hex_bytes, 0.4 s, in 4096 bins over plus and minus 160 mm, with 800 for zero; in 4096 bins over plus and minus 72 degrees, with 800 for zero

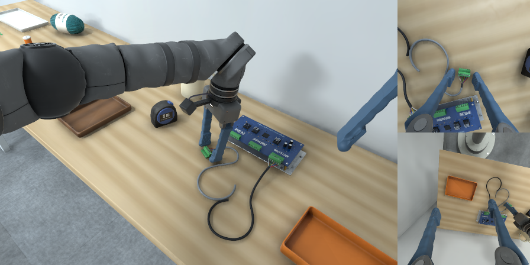R 264 240 239, 0 100 0, -94 0 33, 124. L 49 506 503, -10 99 -4, -43 0 90, 46. Camera 1325, 2 67 74, 100 -4 0

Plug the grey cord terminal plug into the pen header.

8008008008008008000007FF7FC7FF800800800EED
